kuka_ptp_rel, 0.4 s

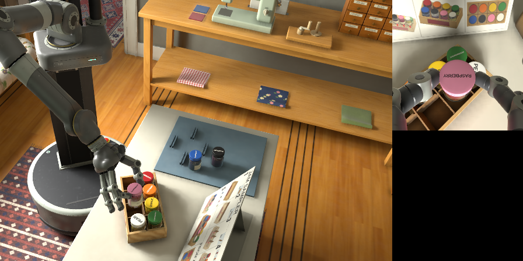R joints 42 63 51 108 19 -10 13, 736 108 958, 60 46 -66, 61 -79 0, 44, tips 0 -35 175, 30 94 177, 0 32 178, -30 94 177. Torso joints 855. Base. Camera 1603 -92 2087, -65 31 -69, 35 93 8

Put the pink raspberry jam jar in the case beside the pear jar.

PTP_REL {A1 0.23, A2 3.06, A3 0.11, A4 -0.61, A5 -1.00, A6 -2.09, A7 -0.21}
GRIP(29.2)
